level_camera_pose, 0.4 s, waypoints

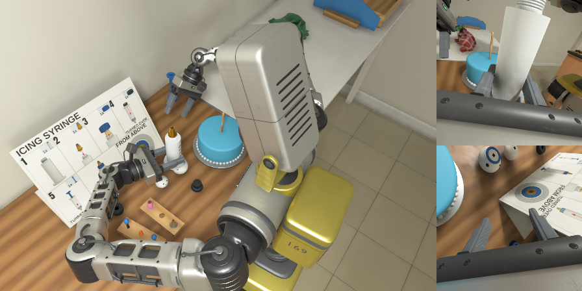R -91 912 841, -39 77 -51, -70 -61 -38, 68. L -75 888 642, 86 5 51, 51 1 -86, 45. Base. Camera 1915, 5 79 61, 100 -6 0
R477728460461577449430439462068 L481722410586505551551501414045 B500500500

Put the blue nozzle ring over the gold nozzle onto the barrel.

R458739474462591487455469416068 L481722410586505551551501414035
